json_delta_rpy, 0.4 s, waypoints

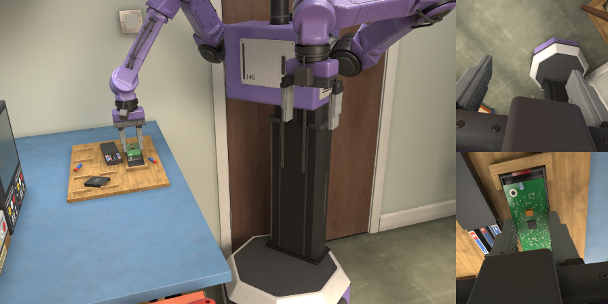R 447 -305 46, 0 0 -100, -80 60 0, 40. L 488 326 250, 0 0 -100, 0 -100 0, 94. Camera 1266 699 526, -74 -56 -38, -59 80 -4

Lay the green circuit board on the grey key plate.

{"right": {"position": {"x": -0.4, "y": 0.5, "z": -5.6}, "grip": 0.36}, "left": {"position": {"x": -0.1, "y": 0.2, "z": 0.0}, "rotation": {"roll": 0.0, "pitch": 0.0, "yaw": 0.1}}}
